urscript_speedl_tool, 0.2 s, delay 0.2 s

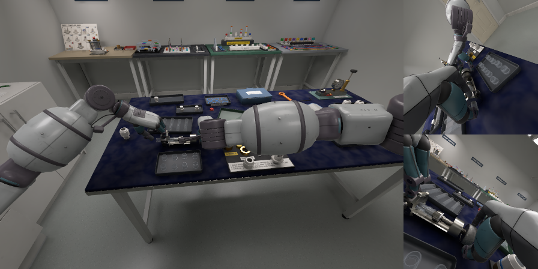R 12 473 537, 0 95 31, -3 -31 95, 33, tips 23 22 152, 21 95 155, 9 56 79. L -196 444 513, 11 95 27, -99 13 -3, 17, tips 21 -32 153, 23 -84 155, 9 -55 93. Base. Head -1 40. Camera 505, 0 64 77, 100 0 0

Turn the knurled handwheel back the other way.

speedl(in_tool([-0.001, 0.011, -0.001, 1.24, -0.03, 0.00]), a=5) # right
rq_move(178) # right
set_thumb([-0.005, 0.005, -0.001]) # right
set_index([0.000, 0.000, 0.000]) # right
set_middle([0.000, 0.000, 0.035]) # right
speedl(in_tool([0.000, 0.000, 0.000, 0.00, 0.00, 0.00]), a=5) # left
rq_move(222) # left
set_thumb([0.000, 0.000, 0.000]) # left
set_index([0.000, 0.000, 0.000]) # left
set_middle([0.000, 0.000, 0.000]) # left
set_base([0.000, 0.000, 0.00])
set_head([0.00, 0.00])
